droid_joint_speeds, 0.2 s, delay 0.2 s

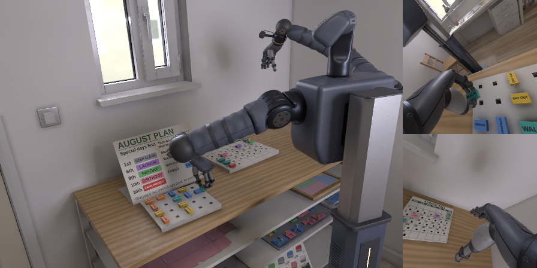R joints 108 18 -72 77 -110 97 -126, 614 -55 516, 0 0 -100, 100 0 0, 96, tips 15 -12 123, 21 106 124, 4 106 125, -13 107 122, -28 104 102. L joints 22 70 -39 92 102 -103 -129, 321 416 89, -6 -4 -100, 81 59 -7, 17, tips 15 -31 124, 24 -63 125, 6 -64 125, -10 -41 57, -22 -41 51. Torso joints 765. Base. Camera -792 725 745, 90 -26 -34, -29 -95 -6

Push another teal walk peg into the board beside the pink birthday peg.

[0.00, 0.00, 0.00, -0.01, 0.00, 0.00, 0.00, 0.00, 0.000, 0.000, 0.000, 0.000, 0.000, 0.000, 0.000, 0.000, 0.000, 0.000, 0.000, 0.000, 0.000, 0.000, 0.000, -0.26, 0.06, 0.16, 0.26, 0.24, 0.87, 0.99, 0.98, 0.000, 0.008, 0.003, 0.000, 0.000, 0.000, 0.001, -0.005, 0.000, 0.000, 0.000, 0.000, 0.000, 0.000, 0.000, 0.000, 0.000, 0.000, 0.00]
